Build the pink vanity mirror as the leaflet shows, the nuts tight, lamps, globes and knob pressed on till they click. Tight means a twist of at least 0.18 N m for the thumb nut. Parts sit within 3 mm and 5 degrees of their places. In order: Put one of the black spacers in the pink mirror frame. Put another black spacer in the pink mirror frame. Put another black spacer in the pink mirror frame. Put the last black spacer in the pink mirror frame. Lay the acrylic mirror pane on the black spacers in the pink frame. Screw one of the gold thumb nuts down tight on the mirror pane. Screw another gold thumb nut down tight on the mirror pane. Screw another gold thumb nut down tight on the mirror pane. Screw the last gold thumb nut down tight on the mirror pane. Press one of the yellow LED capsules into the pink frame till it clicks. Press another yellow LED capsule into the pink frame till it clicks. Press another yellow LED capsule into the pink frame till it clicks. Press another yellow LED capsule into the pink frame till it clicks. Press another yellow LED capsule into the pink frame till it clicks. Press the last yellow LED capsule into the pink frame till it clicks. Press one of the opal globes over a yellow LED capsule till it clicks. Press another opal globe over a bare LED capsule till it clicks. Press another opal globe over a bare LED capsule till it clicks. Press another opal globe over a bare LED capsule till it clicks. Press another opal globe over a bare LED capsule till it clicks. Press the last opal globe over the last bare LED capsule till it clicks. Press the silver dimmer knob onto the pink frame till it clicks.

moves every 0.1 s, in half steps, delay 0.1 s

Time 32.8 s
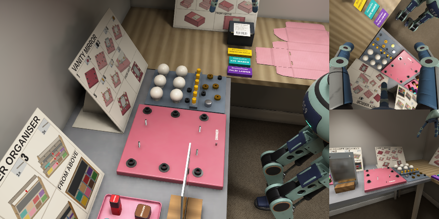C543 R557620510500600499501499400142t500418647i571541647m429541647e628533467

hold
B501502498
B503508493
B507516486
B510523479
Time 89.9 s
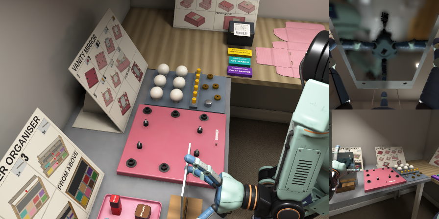C543 R508666361402497520484451414142t500395630i592553632m408553631e579585372

Rt500511509m510494508
Rt500511508i491495506m508495506
Rt500498499i504502497m512493509
Rt500501500i495496503m504498502
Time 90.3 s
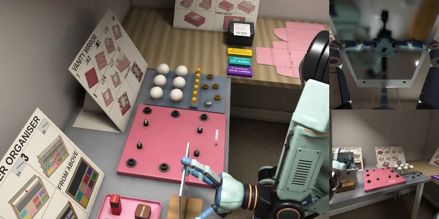C543 R508666361402497520484452414142t500404638i584549637m418547639e579585372

Rt500504501i490492506m507496503
Rt500509504i484489509m509495503
Rt500509504
Rt500509505m507496503
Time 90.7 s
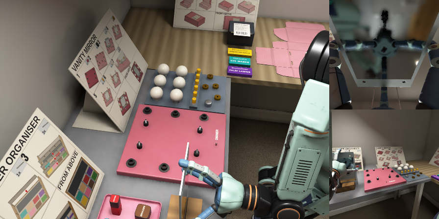C543 R508666361402497519485452414142t500404637i581548638m427542644e579585372

Ri490491506m504498501
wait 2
R500484500
R502466501i491490506m502497501
R502448501
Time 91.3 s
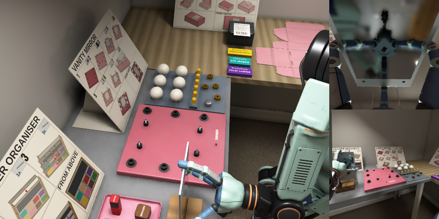C543 R508664361402497519484452414142t500404638i580548638m430541645e579584373

R500438500
R498440506496498499500
R495450515493496495500i492489506
R487472529490492486500
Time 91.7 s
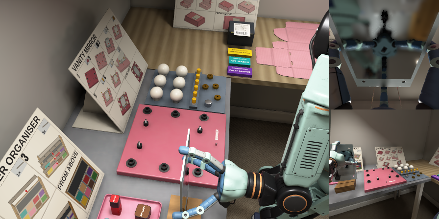C543 R508653361402498519485451414142t500404638i581548638m429540645e583573377

R485488543487488476500
R482498557484486467500
R478502568482486462500
R478508573480488461500
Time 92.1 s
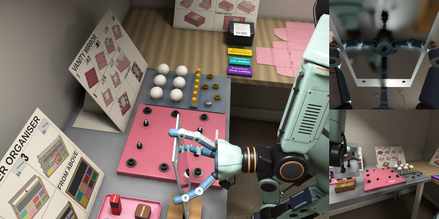C543 R505650370402515510483445418142t500404638i582547638m430540645e585560391

R478514573482490462500
R480520569484492460500
R481524570486494461500i492489506
R481528570488496462500
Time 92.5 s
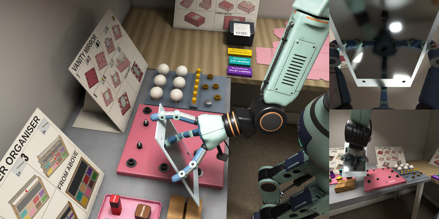C543 R501654385410543499472440425142t500404638i582547638m430540645e587549410

R481536570491496461500
R482542568493498459500
R483546566495498460500
R484550564498496459500
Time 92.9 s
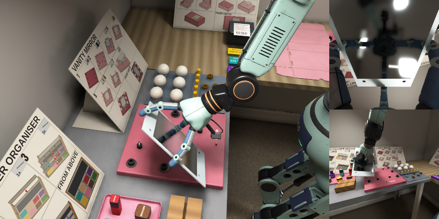C543 R497662399426566492457444429142t500404638i582547638m430540645e586547422

R485554565500496458500
R485558565504498459500
R485562565507498458500
R487568566510496455500
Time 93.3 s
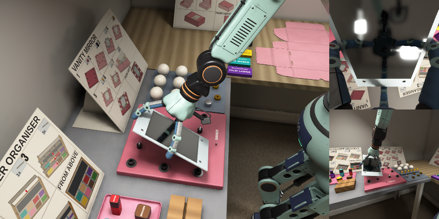C543 R494674413449585490444458428142t500404638i582547638m430540645e579552428

R490566564511496457500
R493560557513498462500
R494552547513498469500
R495538532511498476500
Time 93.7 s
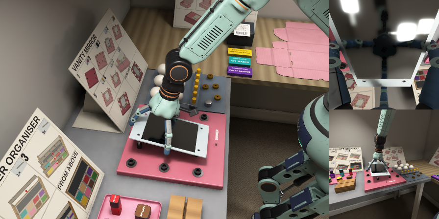C543 R493689427478598496437483424142t500404638i582547638m430540645e566565432

R497524520508500484500
R500510511
hold
R500498500t501510505i492490506m501498501
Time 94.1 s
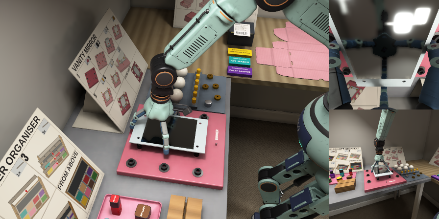C543 R493695432491600501436495423142t500404638i582547638m430540645e560572433

R499500497501500498500
hold
R500498500
hold
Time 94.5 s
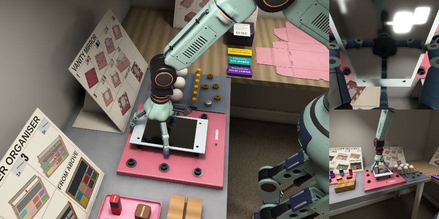C543 R493695432492600501436496423142t500405638i583547638m429540645e560572433

hold
R500502500
R500506500499500497500
R502510501499500496500
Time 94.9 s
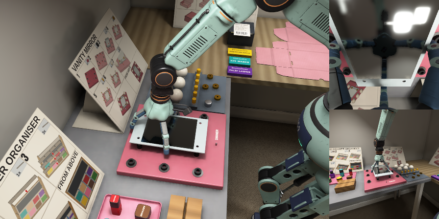C543 R493695432492600501436496423142t500405638i583547638m429540645e560572433

R502510501
R502510501
R500510500
R500510500
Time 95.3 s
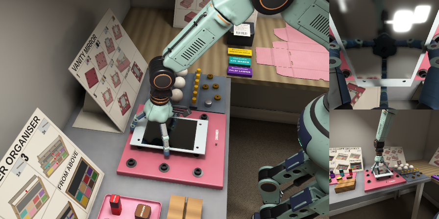C543 R493698432493600501436497423142t500405638i583547638m429540645e559574433

R500508500t501510505m502498501
R500508500t501510505
R500510500t501510505
R500510500t501510505
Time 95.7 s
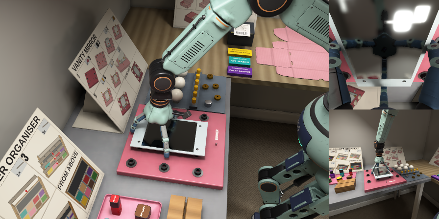C543 R493700432493600501436497423142t500405638i583547638m429540645e558576433

R500510500t501510505
R500508500t501510505
Rt502510505
Rt502510505m502499501
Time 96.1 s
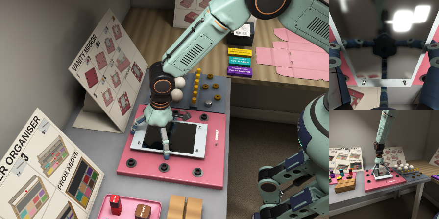C543 R493702432493600501436497423142t500405638i583547638m429540645e557577433

Rt502510505
Rt502510505
Rt501505503i495494504m501499501
R500500500t500501500i500499500m500499500
R500498500t500498499i502501499m498501500
R500496500t500496497i503502497m496502500
R500486500501500498500t500491492i508505494m489507494
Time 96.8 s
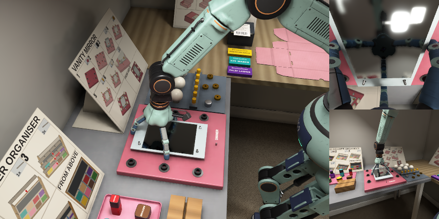C543 R493702432494600501436497423142t500403637i584549637m428541645e557577433

R500470500499500491500t500487489i512507491m480512486
R499456504498500487500t500493494i507504495m483510487
R502446511t500499499i501500499
R508448518m496503496
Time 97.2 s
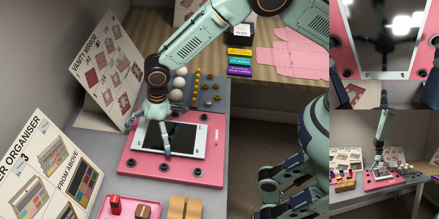C543 R493694432500600500436500423142t500393628i594554630m410551634e558575433

R512458526t500502502
R511476523
R504490512
hold
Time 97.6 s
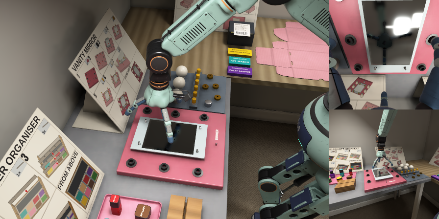C543 R495687437500600500436500423142t500395630i591552632m408553631e562569435

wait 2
Rt500503502i498499502m503498502
Rt500509508i491495507m509495507
Rt500517513i484491512m516491512
Rt500520514i482490513m518490513
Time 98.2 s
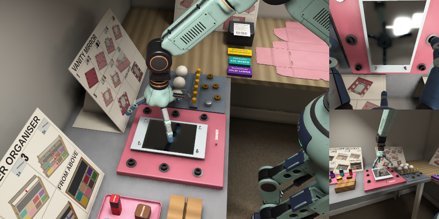C543 R495687437500600500436500423142t500398633i590551633m411551633e562569436

hold
Ri492496505m508495505
hold
hold
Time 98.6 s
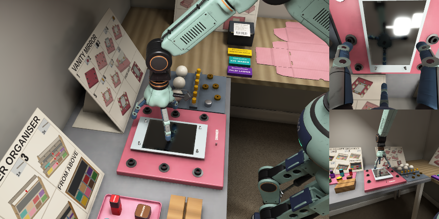C543 R495687437500600500436500423142t500417646i573542646m428542646e562569436

R508500507500498500500t500505500i495497501m505497501
R517500517500496500500t500512499i489494500m511494500
R529502527500492500500t500511500i490494500m511494500
R540504536500490500500t500509499i491495499m509495499
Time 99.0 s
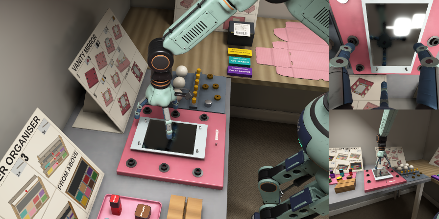C543 R497687439500600500437500422138t500423647i567539647m434538647e563568436

R547502540500490500500t500506500i491494500m510494500
R550504543500490500500t500506500i490494500m510494500
R550504545501490498500t500506500i490494500m511494500
R551504548501490498500t500506500i490494500m510494500
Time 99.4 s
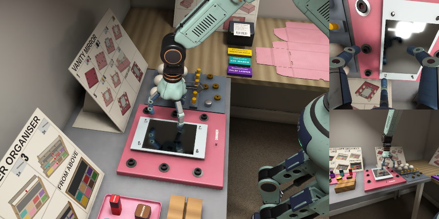C543 R507688447499600500443500418111t500434647i555531647m446531647e568563441

R552504546500492500500t500507500i490494500m510494500
R552504546500492500500t500508500i490494500m510494500
R550506545501490498500t500509500i490494500m510494500
R548506543501490498500t500509500i490494500m510494500
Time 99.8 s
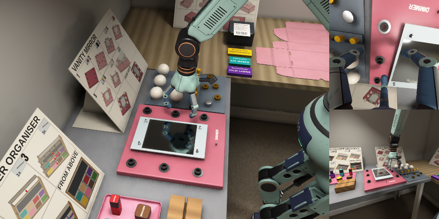C543 R518688457499600500449500414088t500442647i543525647m458524647e572559446

R550506543500490500500t500509500i489494500m510494500
R552506546500490500500t500509500i489494500m510494500
R552506546501490498500t500512500i489494500m511494500
R550508545501490498500t500512500i490494500m509495500
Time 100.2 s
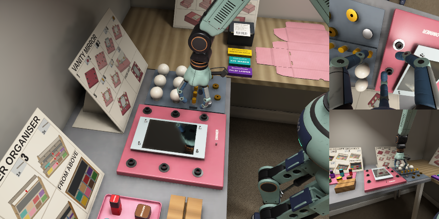C543 R529690467499600500456499410063t500453647i531518647m469518647e576556451

R550510545500490500500t500512500i495497500m505497500
R552510546500490500500t500512500i496498500m503498500
R552510546501492498500t500504499i498499499
R550510543501492498500t500503499i493496498m507496498
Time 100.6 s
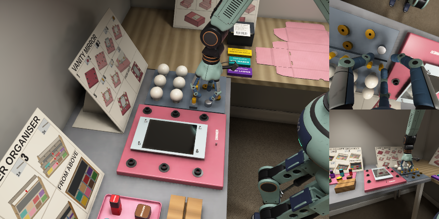C543 R540692476500600499463499407040t500468647i523513647m477513647e580554456

R543512539500490500500t500505500i499500500m501500500
R539516535502490501500t500504500i497498499m504498499
R526516522503492499500t500507498i494496497m506496497
R515512512501494498500t500501500i501500500m499500500
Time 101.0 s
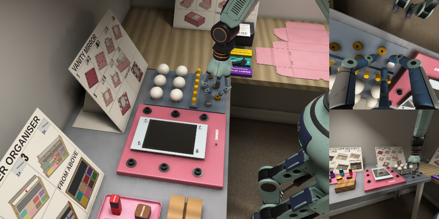C543 R550695485499600500469499405032t500473646i519511646m481511646e582555462

R506508506t500501501i503502501m497502501
Rm495503502
hold
hold
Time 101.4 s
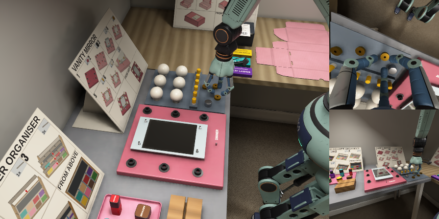C543 R552696487500600500472500404031t500475647i520511646m480511646e582556463

R499518497
R499536496
R499536497
R500526500t500506499i497498500m504498500
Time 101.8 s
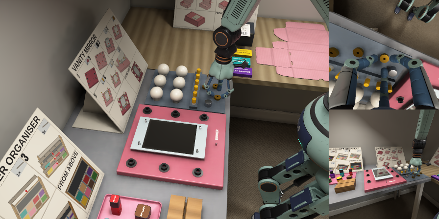C543 R552700486500600500472500404032t500475647i521512646m479512646e579558465

R501516498
Rt500505500i496498500m504498500
R500502500t500504500i496498500m504498500
Rt500504500i496498500m504498500
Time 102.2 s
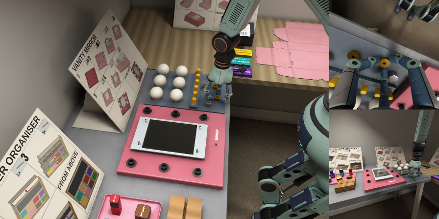C543 R552704486500600500471500404024t500481646i518510646m483510646e577561466

Rt500499500i501500500m502499500
Rt500503499i496498498m504497498
R500498500t500506497i492495496m508495496
R500484500
R496468499500498500500m507496496
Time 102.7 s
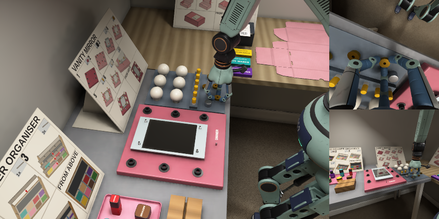C543 R552704486500600500471500404021t500482647i517510646m484509647e577561466

R482454485500490500500i493496497
R463450466500480500500
R444458448500466500500
R429472437500456500500
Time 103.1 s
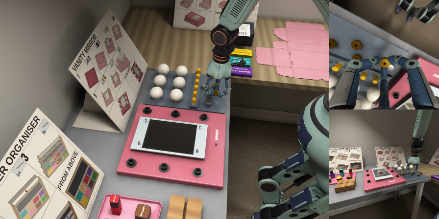C543 R548695483500600500479500402020t500482646i517510646m484509646e581555460

R423482430500452500500
R421484429500450500500
R423488430498452499500
R423490430498452499500
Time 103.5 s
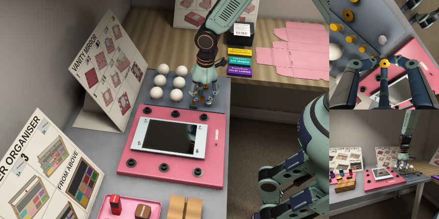C543 R532690468500600501514501401020t500482646i517510646m484509646e577555451

R421492429499450502500t500506497i492495496m508496496
R421494429499450502500t500505498i493496497m507497497
R422494428499450502500
R422496428500452500500
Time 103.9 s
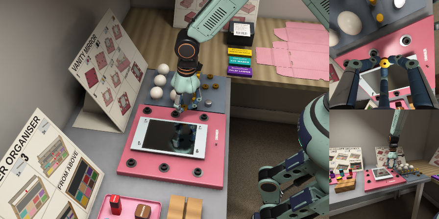C543 R515688453501600500550500413020t500482646i517509646m485509646e571560443

R423498430500454500500m507496497
R422500432497452501500
R422502432497452501500t500506497i492495496
R423504430499452502500t500507497i491495495m509495496
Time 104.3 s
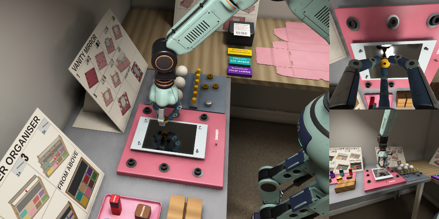C543 R497688438501600500578500437020t500482646i517509646m485509646e563569436

R428506434499450502500t500508497i489494495m510495495
R439510444500452500500
R457512461500462500500
R476512479499474502500i490494495
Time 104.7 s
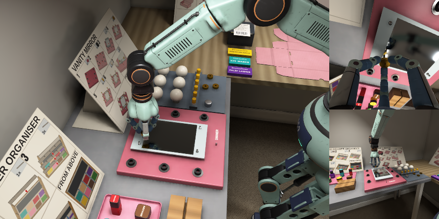C543 R482689424501600500595499470020t500483646i516509646m485509646e555581429

R489508490499486502500
R496504499499496502500
hold
hold
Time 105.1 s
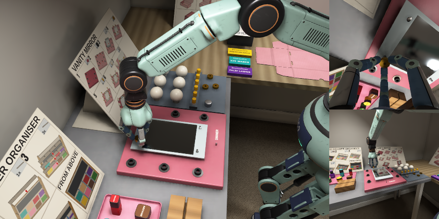C543 R478691421501600500598500482020t500483646i516509646m485509646e553586427

hold
R499502502
R499504504
R499508502
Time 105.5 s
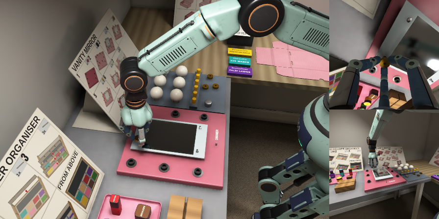C543 R478691421500600500598500482020t500483646i516509646m485509646e553585427

R500508500
R500508500
R502510501
R502510501
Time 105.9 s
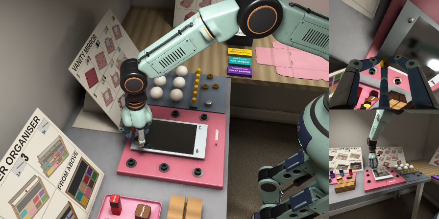C543 R478693421500600500598500482020t500483646i516509646m485509646e553586427

R500510500
R500508500
R500508500
hold
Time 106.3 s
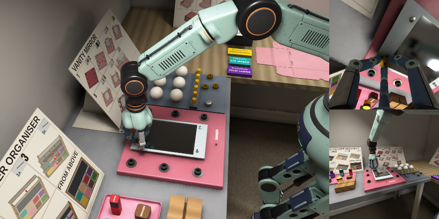C543 R478695421500600500598500482020t500483646i516509646m484509646e552588427

hold
R499502502500546500500t500509496i487494494m512493494
R499502502500592500500t500515493i481490489m519489489
R501502503499606502500t500515492i479490488m520488488
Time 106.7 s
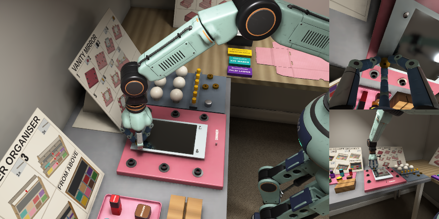C543 R478695421500600500591500459020t500483646i516509646m485510646e552588427

R501502503499610502500
R502502501500610500500
R502502501500610500500m520487487
R502502501500608500500
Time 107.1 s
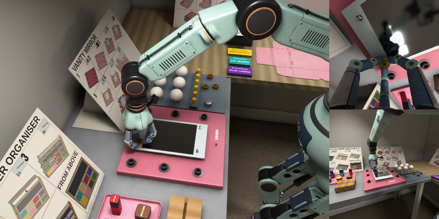C543 R479696422500600500532500405018t500484646i516509646m485510646e552588427

R502502501500610500500
R501502498499610502500
R501502498499610502500
R500502500498610499500
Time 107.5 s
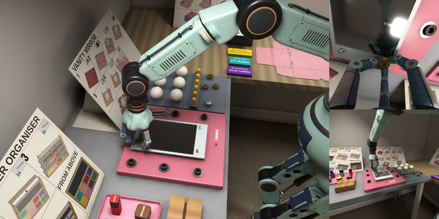C543 R479696422500600500451500413018t500484646i516508646m485510646e552587427

R500502500498608499500i478492488m519486488
R501502498499608502500
R501502498499612502500
R501502498500610500500
